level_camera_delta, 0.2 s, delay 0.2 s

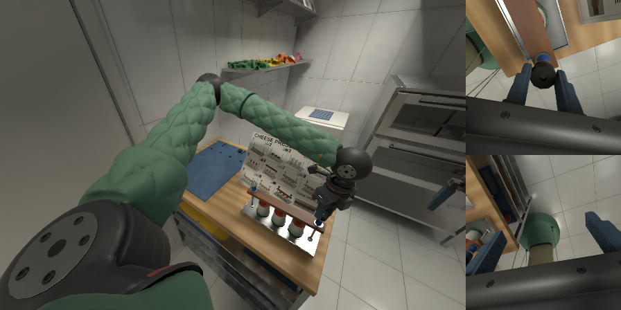R 564 341 218, 0 100 0, 74 0 -67, 110. L 298 455 314, 0 100 0, 95 0 31, 33. Base. Head 42 34. Camera 1541, 0 57 82, 100 1 0

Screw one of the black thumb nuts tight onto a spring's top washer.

R500500500500500500500 L500500499500516500490 B500500500
